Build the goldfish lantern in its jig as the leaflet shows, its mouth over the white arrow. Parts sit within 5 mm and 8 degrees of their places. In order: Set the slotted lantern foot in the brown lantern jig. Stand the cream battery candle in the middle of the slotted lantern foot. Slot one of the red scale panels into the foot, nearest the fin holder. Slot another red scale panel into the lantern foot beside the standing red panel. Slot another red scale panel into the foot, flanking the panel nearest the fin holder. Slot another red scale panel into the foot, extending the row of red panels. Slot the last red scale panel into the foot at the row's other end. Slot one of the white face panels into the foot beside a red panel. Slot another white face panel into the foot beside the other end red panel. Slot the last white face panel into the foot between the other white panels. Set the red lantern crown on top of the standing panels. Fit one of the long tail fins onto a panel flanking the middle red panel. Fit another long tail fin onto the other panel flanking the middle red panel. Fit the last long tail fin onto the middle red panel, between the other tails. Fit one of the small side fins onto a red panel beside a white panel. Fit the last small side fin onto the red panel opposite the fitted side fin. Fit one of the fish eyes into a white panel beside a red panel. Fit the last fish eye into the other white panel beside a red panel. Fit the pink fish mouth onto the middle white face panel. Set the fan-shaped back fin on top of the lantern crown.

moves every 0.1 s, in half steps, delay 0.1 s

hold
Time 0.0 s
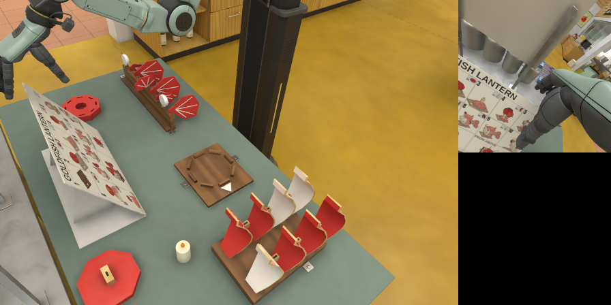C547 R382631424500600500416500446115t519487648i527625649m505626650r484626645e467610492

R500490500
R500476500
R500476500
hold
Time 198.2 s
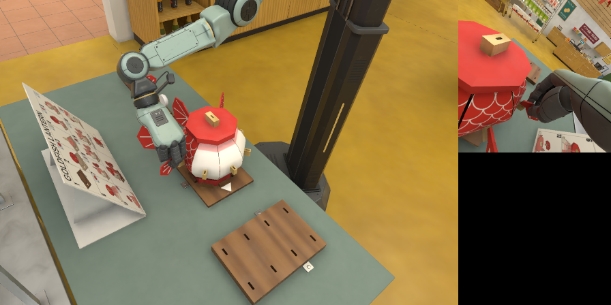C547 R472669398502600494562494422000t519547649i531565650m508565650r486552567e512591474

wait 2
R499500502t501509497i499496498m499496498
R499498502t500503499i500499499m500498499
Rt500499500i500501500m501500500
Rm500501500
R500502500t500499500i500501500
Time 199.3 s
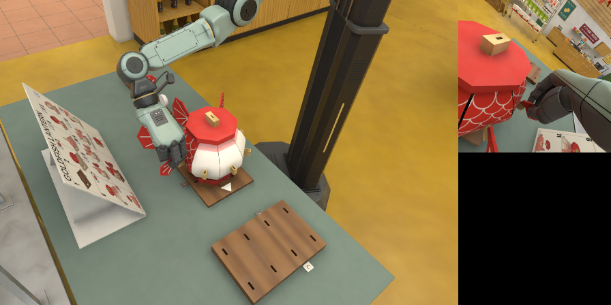C547 R471669398502600494562494422006t519543649i531569650m508569650r486552568e512591474

Rt500498500r500497508
R500496500r500499507
R501480503r500500505
R496462507500502500500r500500503
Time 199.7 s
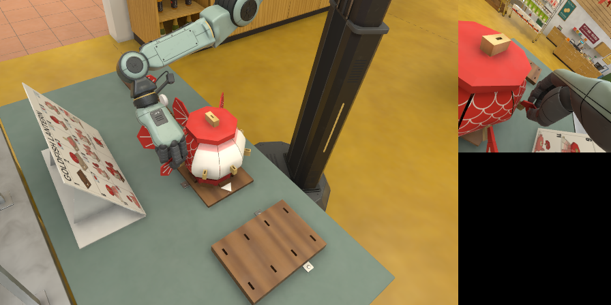C547 R471669398502600494562494422012t519540649i531572650m508572650r486549576e512591474

R479450525504516498500
R460444544507534492500
R451446559507546488500r500500501
R446450568506552485500
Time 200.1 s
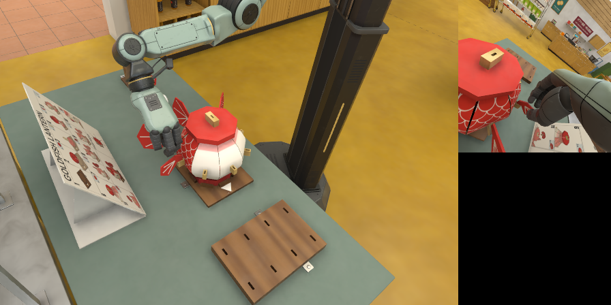C547 R467658403503600496551495414013t519540649i531572650m508572650r486549579e514596480

R445456570506552485500
R448460569505552487500
R453468572504552486500
R455474573502552485500
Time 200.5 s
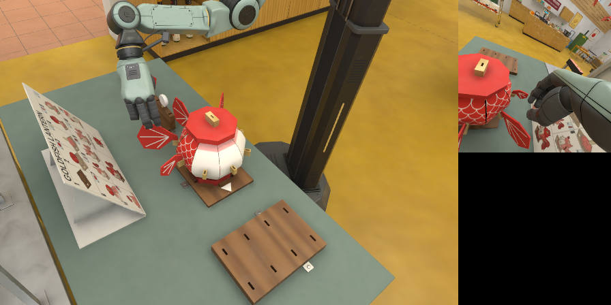C547 R454647420514599497508495400013t519540649i531572650m508572650r486549580e515603493

R458480575502552485500
R464486576501552487500
R469494579498552487500
R471496580496552486500
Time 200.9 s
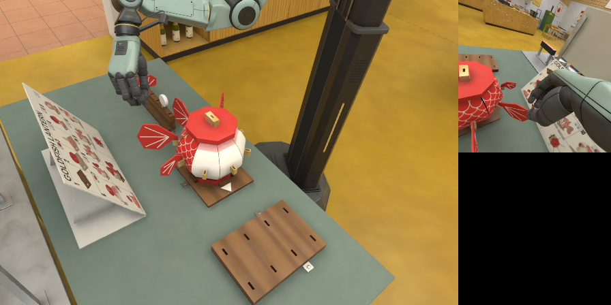C547 R446643437522597489468497405013t519540649i531572650m508572650r486549580e519608503

R472500583495552488500
R474504587496552491500
R475506590495552492500
R476504592494554494500
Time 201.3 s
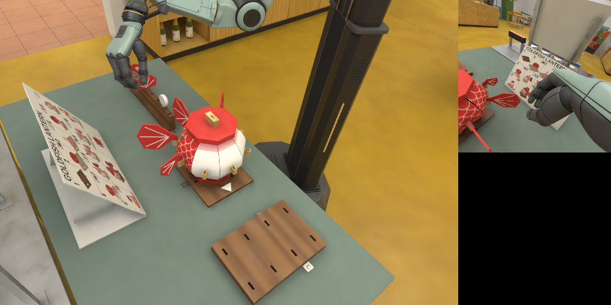C547 R441643453524594478437498423013t519540649i531572650m508572650r486549580e524612510

R475504594494554494500
R474504596493552496500
R473504598494552499500
R473506598496554500500
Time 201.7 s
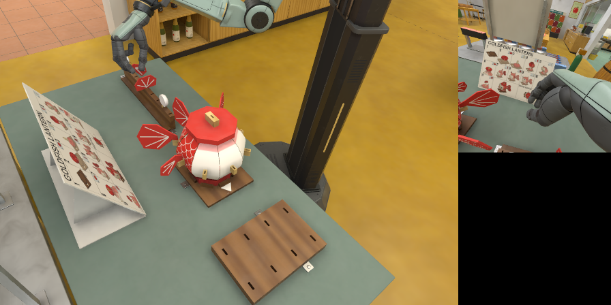C547 R435643473516592464411497455013t519540649i531572650m508572650r486549580e533616518

R475508597494554499500
R475512597494554499500
R475518597493552500500
R477524593492552502500
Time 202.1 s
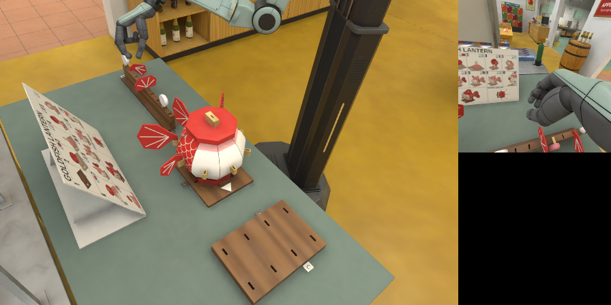C547 R427645497498589454400497500013t519540649i531572650m508572650r486549580e543620523

R481532591490554501500
R484540590489554503500
R488550588488552505500
R490556584486552508500
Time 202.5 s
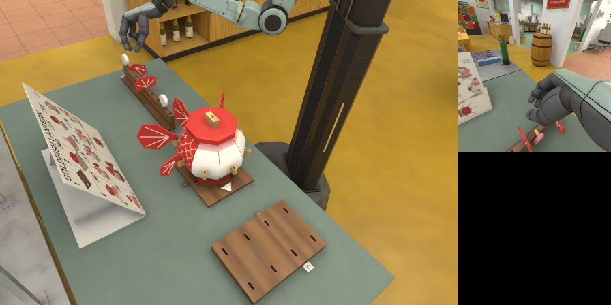C547 R423652518477584451408498540013t519540649i531572650m508572650r486549580e549621524

R492564581485552510500
R492570577487550511500
R496572565488544512500
R497566552491536511500
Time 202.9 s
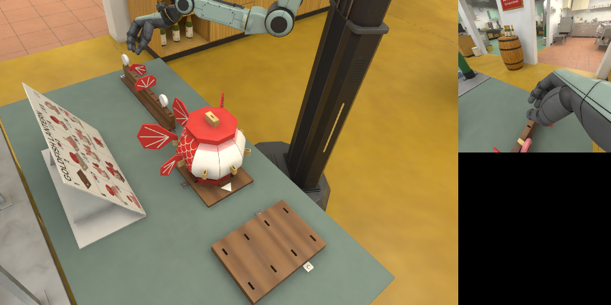C547 R420664534456577453426500568013t519540649i531572650m508572650r486549580e554622524

R500554528494522506500
R499538509499510502500
R499520502
R498508499
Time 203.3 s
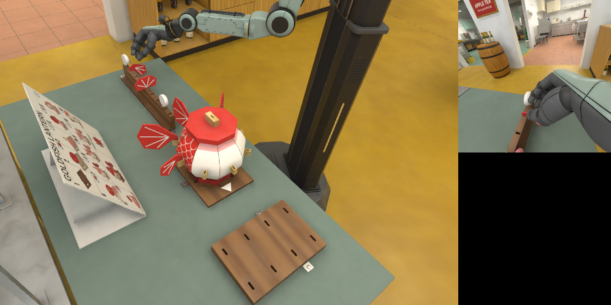C547 R419675541444572458440500580013t519540649i531572650m508572650r486549580e554622524

R499502497
hold
hold
hold
